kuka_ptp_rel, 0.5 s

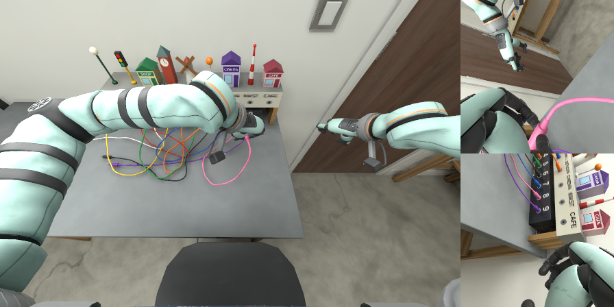R joints 68 101 -66 131 70 -45 26, 479 -316 128, 31 -30 -90, 70 72 0, 23, tips 13 15 90, 13 64 91, 5 37 62. L joints 87 38 -59 122 84 -89 44, 438 -43 177, 36 10 -93, -25 97 1, 2, tips 15 -28 90, 16 -47 92, 5 -38 52. Torso joints 196. Base. Head 0 46. Camera 168 -1 503, 55 0 -83, 0 -100 0

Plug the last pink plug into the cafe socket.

R: PTP_REL {A1 0.13, A2 0.01, A3 0.07, A4 0.12, A5 0.10, A6 -0.23, A7 0.13}
R: GRIP(22.6)
L: PTP_REL {A1 1.45, A2 -16.44, A3 2.33, A4 -32.82, A5 4.53, A6 12.12, A7 -37.10}
L: GRIP(0.0)
